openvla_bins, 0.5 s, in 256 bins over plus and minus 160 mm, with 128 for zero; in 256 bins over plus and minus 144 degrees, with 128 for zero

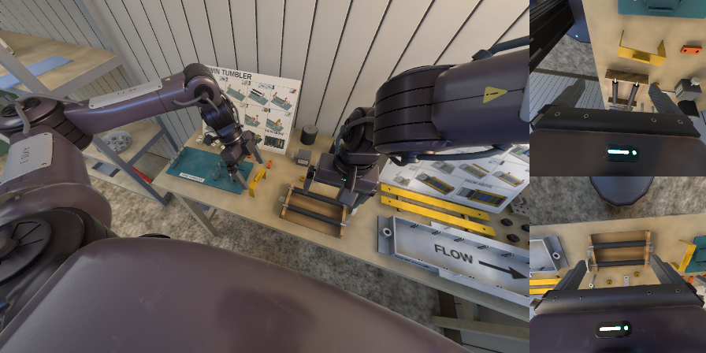R 163 48 439, 0 56 83, -94 -27 18, 110. L -38 -14 570, 40 72 58, 38 -70 61, 110. Base. Head 19 56. Camera 618, 0 -56 -83

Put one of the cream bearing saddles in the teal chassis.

128 128 128 128 128 128 255 131 122 139 138 129 144 255 128 128 128 128 128
